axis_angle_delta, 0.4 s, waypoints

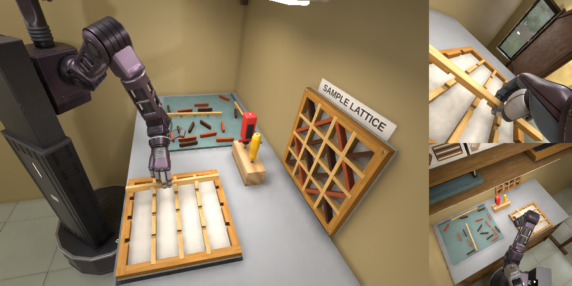R -54 -575 82, -19 -15 -97, -76 -60 24, 7, tips 12 29 105, 20 49 105, 6 50 106, -9 36 47, -18 35 42. Base. Camera -418 -901 614, 72 33 -61, 45 -89 5

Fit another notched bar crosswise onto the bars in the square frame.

position: 0.0 -0.1 -1.1; rotation: -0.45 0.25 -0.86 1.4; gripper: 0.0; thumb: 0.2 1.3 -0.4; index: -0.1 -0.7 -0.3; middle: -0.1 -0.7 -0.3; ring: 0.0 0.0 0.0; little: 0.0 0.0 0.0
base: 0.0 0.0 0.0
